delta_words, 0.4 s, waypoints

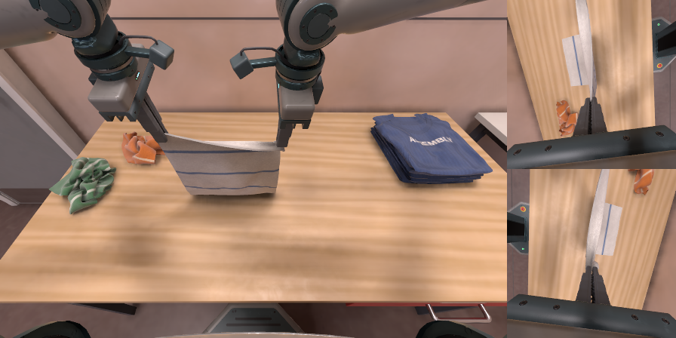R 65 316 348, 0 98 21, 0 -21 98, 3. L -206 303 350, 0 98 21, -1 21 -98, 3. Base. Head 0 50. Camera 1438, 0 77 64, 100 0 0

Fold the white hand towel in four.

R down 38 near 58 tipnear 6 open 3 L left 1 down 38 near 58 tipnear 6 close 1
